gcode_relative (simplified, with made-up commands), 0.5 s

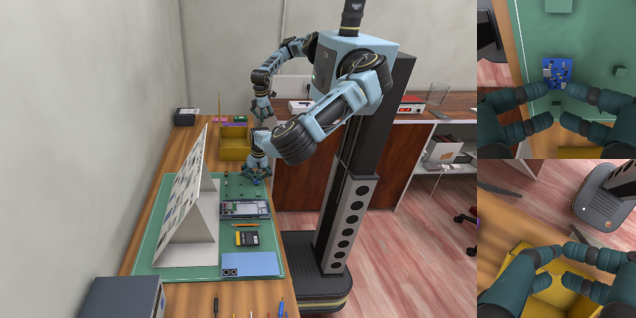R 271 -292 140, -12 -7 -99, -51 86 0, 0, tips 1 0 133, 19 13 106, -19 13 105, -19 -12 105. L 333 37 16, 0 -14 -99, 100 1 0, 15, tips 19 16 109, 19 -15 109, -19 -11 107, -19 11 107. Base. Camera 458 913 676, -5 -84 -54, -100 5 2

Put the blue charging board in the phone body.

T2 G91 G1 X-4.1 Y74.5 Z37.3 A0.0 B0.0 C0.0 S0.0
